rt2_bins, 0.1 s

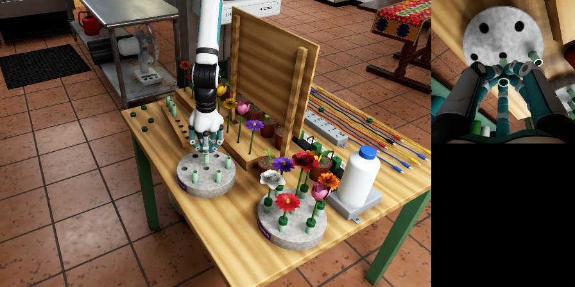R 562 -368 931, 0 0 -100, 99 11 0, 13, tips 0 -14 147, 15 -5 147, 8 12 147, -8 11 147, -13 -4 147. Base. Camera 1276 -750 1578, -68 40 -61, 50 87 1

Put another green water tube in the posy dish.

0 128 128 125 128 128 128 255 128 128 128 128 128 128 128 128 128 128 128 128 128 128 128 128 128 128
